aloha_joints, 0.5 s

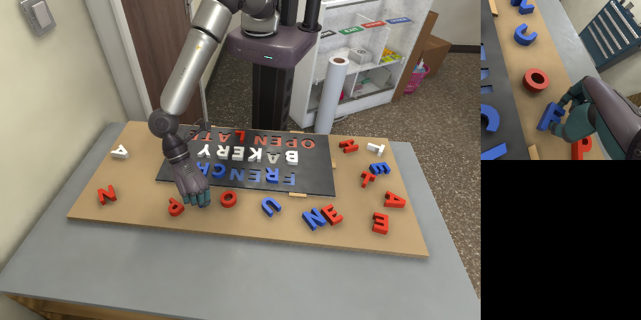R joints -12 72 -17 63 -108 -48 72, 677 144 39, 0 0 -100, 42 91 0, 15, tips 15 23 124, 16 64 125, 7 43 69, -10 40 61, -21 40 55. Torso joints 777. Base. Camera 1029 491 682, -60 -36 -71, -50 86 -2
[-0.212, 1.252, -0.290, 1.103, -1.887, -0.846, 1.252, 0.16, 0.015, 0.023, 0.124, 0.016, 0.064, 0.125, 0.007, 0.043, 0.069, -0.010, 0.040, 0.061, -0.021, 0.040, 0.055, 0.777, 0.000, 0.000, 0.000]

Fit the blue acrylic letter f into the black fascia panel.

[-0.271, 1.130, -0.296, 1.251, -1.855, -0.785, 1.281, 0.01, 0.016, 0.037, 0.121, 0.017, 0.051, 0.122, 0.007, 0.043, 0.064, -0.010, 0.041, 0.057, -0.021, 0.041, 0.052, 0.777, 0.000, 0.000, 0.000]
